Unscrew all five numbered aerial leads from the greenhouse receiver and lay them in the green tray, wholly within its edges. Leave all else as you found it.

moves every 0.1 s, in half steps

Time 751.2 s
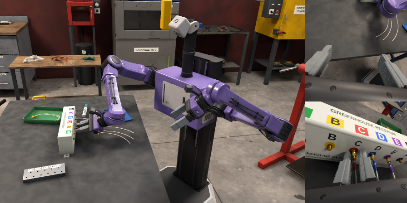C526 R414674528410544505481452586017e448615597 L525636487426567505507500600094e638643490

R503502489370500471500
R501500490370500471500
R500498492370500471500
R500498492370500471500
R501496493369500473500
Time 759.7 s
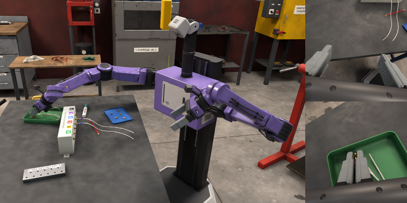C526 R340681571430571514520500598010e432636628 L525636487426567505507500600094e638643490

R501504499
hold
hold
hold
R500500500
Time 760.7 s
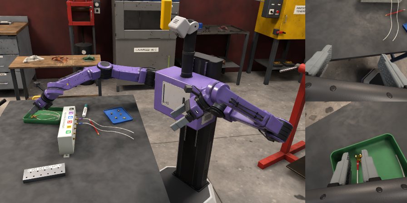C526 R343675571430570513519500598025e432634629 L525636487426567505507500600094e638643490

R536410523500494506500
R542412531502490510500
R548412534503488511500
R556412534500486514500
R569412526496486513500
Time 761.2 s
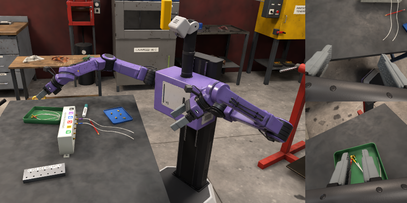C526 R353654578423564507510501600025e434626646 L525636487426567505507500600094e638643490

R587430507489488512500
R603450481482488510500e514510558
R613476456475490509500e510510537
R614496440471490508500e505508518
R616506433469492507500e502504507
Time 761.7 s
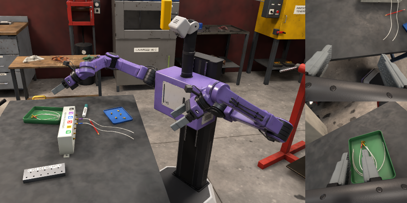C526 R377646571418557490500518598025e438627658 L525636487426567505507500600094e638643490

R617512432469492504500e497506497
R617512432469492504500
R615514430469492504500
R614518429466490504500
R607530430463490504500
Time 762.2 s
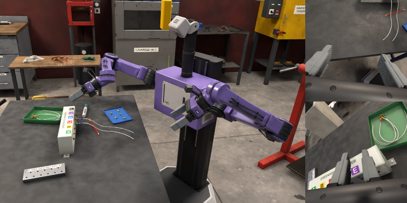C526 R403649555418549471493542590025e437627655 L525636487426567505507500600094e638643490

R587548437460488501500
R563568444458486498500
R540584452457484496500
R522588463460486495500
R511564477473490497500
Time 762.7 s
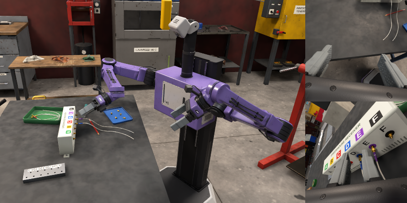C526 R415665544422537450486568572025e434634651 L525636487426567505507500600094e638643490

hold
hold
hold
hold
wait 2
R491514486484500496500
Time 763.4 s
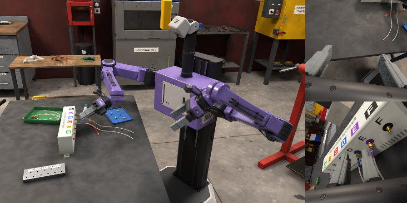C526 R415667543423536447485571569025e434636652 L525636487426567505507500600094e638643490

R485528472467500494497
R481534462460500493500
R483528465466500492497
R488516475477500495500
R494508486489500497480
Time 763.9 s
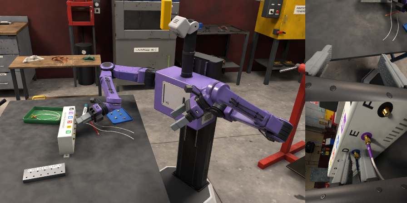C526 R412673537424527441489585552020e433641649 L525636487426567505507500600094e638643490

hold
R500500494
hold
R500502494507500501500
R498504496546498510500
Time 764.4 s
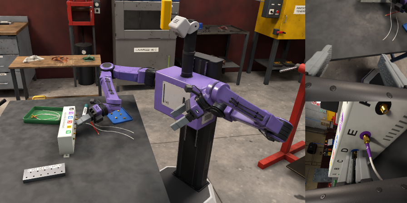C526 R411673536424526441490586550007e433641648 L525636487426567505507500600094e638643490

R499506499588498520500
R497508500620498525500
R497508503628498527500
R496508504631498527500
R496506507631498527500
